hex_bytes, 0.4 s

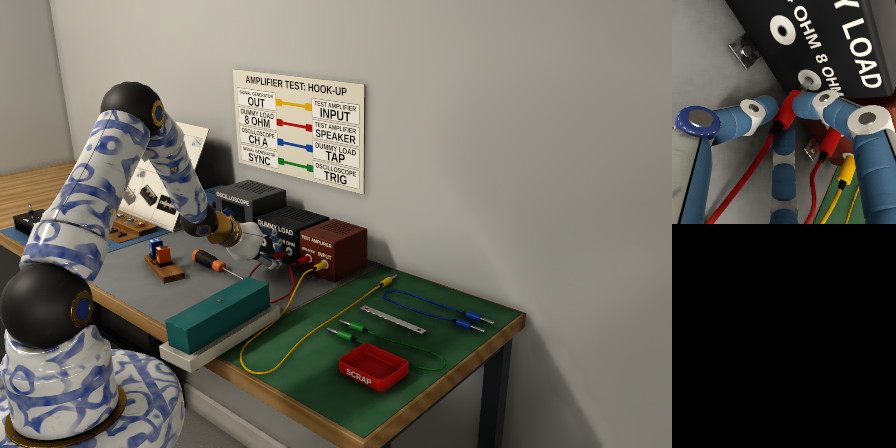R -149 587 1358, 53 59 60, 85 -40 -36, 14, tips 0 -14 146, 14 8 146, -13 7 146. Base. Camera 631, 0 35 94, 100 1 0

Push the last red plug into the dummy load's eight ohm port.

81B81281E800800800FFF8008AB7A47417877888B978577B800800800
